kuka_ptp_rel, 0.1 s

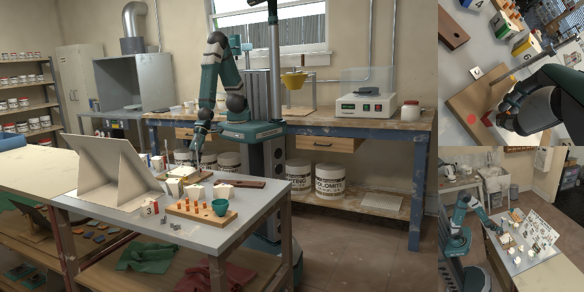R joints -20 17 145 -19 -13, 428 143 875, 6 -12 -99, 86 51 -1, 3, tips 16 38 125, 23 55 125, 7 57 126. Torso joints 612. Base. Camera 1182 1421 1346, -55 -79 -26, -81 59 -8

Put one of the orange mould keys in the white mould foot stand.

PTP_REL {A1 0.00, A2 0.28, A3 -0.01, A4 -0.28, A5 0.00}
GRIP(0.1)
